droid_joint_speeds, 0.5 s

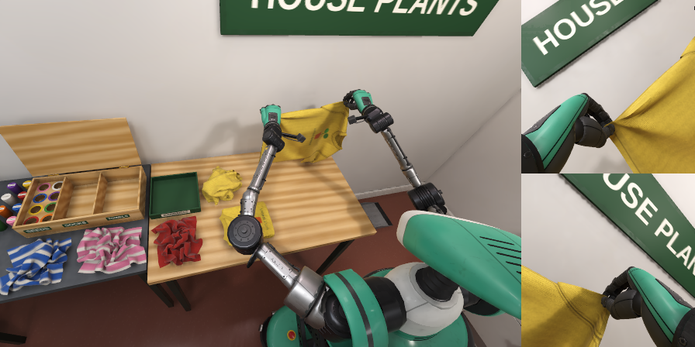R joints 82 21 -40 74 9 -56 38, 777 -157 412, 72 -3 -69, 69 -3 72, 0, tips 18 47 122, 19 60 127, 5 53 125, -12 50 122, -27 51 109. L joints 97 41 -75 75 40 -29 44, 776 172 364, 70 -17 -69, -67 17 -72, 0, tips 16 -45 122, 16 -60 126, 4 -54 124, -12 -50 122, -28 -53 109. Torso joints 232. Base. Camera 14 484 971, 60 -23 -76, -25 -96 10

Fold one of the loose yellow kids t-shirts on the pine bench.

[-0.23, 0.15, 0.03, 0.41, -0.01, -0.20, 0.08, 1.00, 0.000, 0.000, 0.000, 0.000, 0.000, 0.000, 0.000, 0.000, 0.000, 0.000, 0.000, 0.000, 0.000, 0.000, 0.000, -0.18, 0.20, 0.07, 0.40, -0.22, -0.14, 0.20, 1.00, 0.000, 0.000, 0.000, 0.000, 0.000, 0.000, 0.000, 0.000, 0.000, 0.000, 0.000, 0.000, 0.000, 0.000, 0.000, 0.000, 0.000, 0.000, 0.000]
